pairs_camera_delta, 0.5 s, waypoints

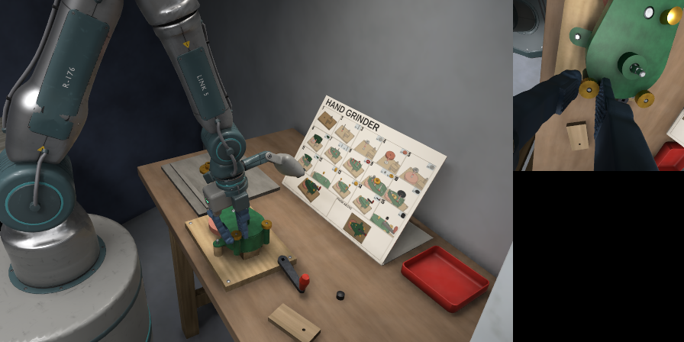R -36 140 991, 12 80 59, 87 -37 33, 23. Base. Camera 759, 1 -84 -54

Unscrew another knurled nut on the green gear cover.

position x=-7 y=-2 z=+5 rotation rx=+0.3 ry=-38.9 rz=-24.6 grip=-13 | base forward=+0 left=+0 turn_left=+0.0
